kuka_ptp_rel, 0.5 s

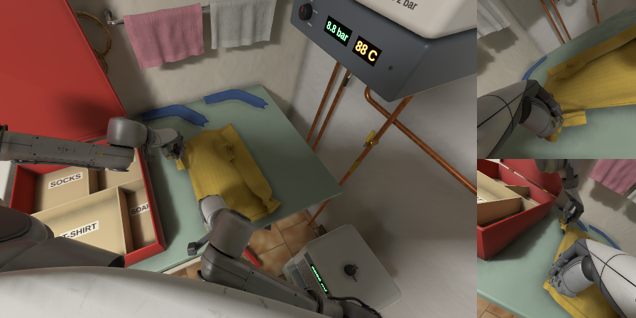R joints 11 4 -75 114 -11 -81 46, 325 166 35, -5 11 -99, 81 58 2, 0, tips 18 47 131, 25 60 135, 6 59 134, -11 57 132. L joints 36 79 -81 114 17 -24 62, 525 355 42, 0 0 -100, -89 46 0, 0, tips 18 -48 131, 24 -62 135, 6 -60 133, -11 -58 132. Torso joints 850. Base. Head 14 54. Camera 124 21 688, 56 14 -82, 25 -97 0

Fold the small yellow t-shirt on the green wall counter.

R: PTP_REL {A1 -0.26, A2 6.17, A3 8.82, A4 6.82, A5 18.04, A6 9.11, A7 1.46}
R: SET_thumb({thumb_x 0.0, thumb_y 1.0, thumb_z 0.2})
L: PTP_REL {A1 12.51, A2 1.04, A3 -8.59, A4 2.88, A5 12.37, A6 -1.05, A7 -9.51}
L: GRIP(0.2)
